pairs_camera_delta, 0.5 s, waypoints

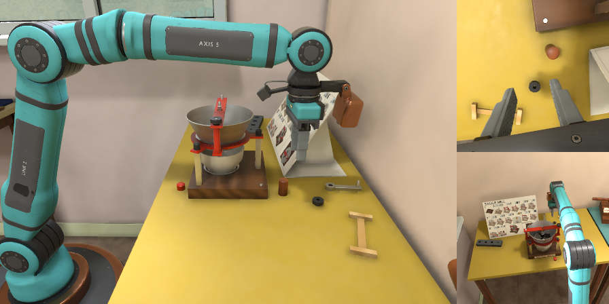R 163 -4 712, 1 90 43, -4 -43 90, 44. Base. Camera 455, -2 -90 -43

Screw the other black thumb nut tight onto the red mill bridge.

position x=+61 y=+95 z=+36 rotation rx=-0.3 ry=-22.8 rz=-11.2 | base forward=+0 left=+0 turn_left=+0.0
